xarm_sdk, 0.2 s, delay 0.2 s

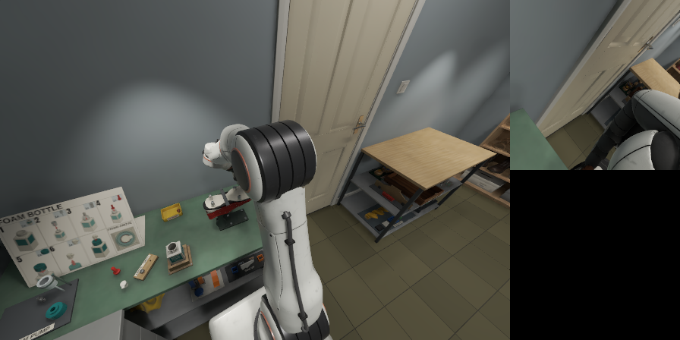R 600 -141 212, 0 -5 -100, 29 -96 5, 1, tips 22 50 176, 23 81 178, 9 64 89, -14 60 80, -31 60 72. Base. Camera 16 117 835, 67 -36 -65, -47 -88 0
arm.set_servo_cartesian([599.9, -141.1, 212.1, 177.0, 0.7, 16.9])
arm.set_gripper_position(8)
arm.move_thumb(22.4, 49.6, 176.3)
arm.move_index(22.6, 80.5, 178.2)
arm.move_middle(9.3, 64.0, 88.9)
arm.move_ring(-14.1, 60.5, 80.0)
arm.move_little(-31.3, 59.8, 72.5)
base.move(0.0, 0.0, 0.0)

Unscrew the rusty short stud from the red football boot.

arm.set_servo_cartesian([600.8, -142.3, 212.4, 176.9, 0.8, 36.9])
arm.set_gripper_position(0)
arm.move_thumb(22.4, 53.0, 175.3)
arm.move_index(23.2, 76.9, 177.2)
arm.move_middle(9.2, 63.9, 88.6)
arm.move_ring(-14.2, 61.1, 79.4)
arm.move_little(-30.5, 59.4, 72.5)
